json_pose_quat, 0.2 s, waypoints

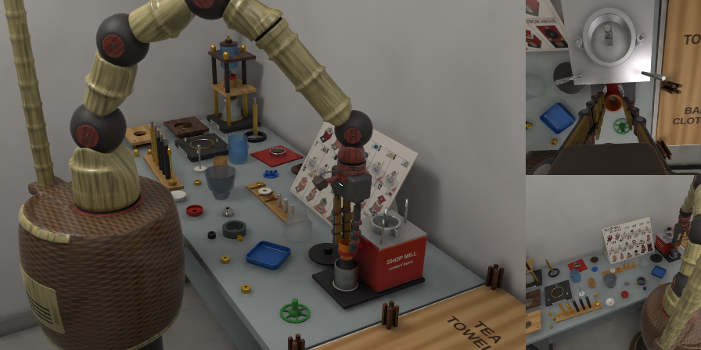R 351 -501 140, 0 0 -100, -35 -94 0, 36. Camera -686 -1222 907, 65 62 -43, 69 -73 -2
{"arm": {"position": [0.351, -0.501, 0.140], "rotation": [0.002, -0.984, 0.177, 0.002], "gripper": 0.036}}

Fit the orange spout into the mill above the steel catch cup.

{"arm": {"position": [0.351, -0.501, 0.141], "gripper": 0.051}}
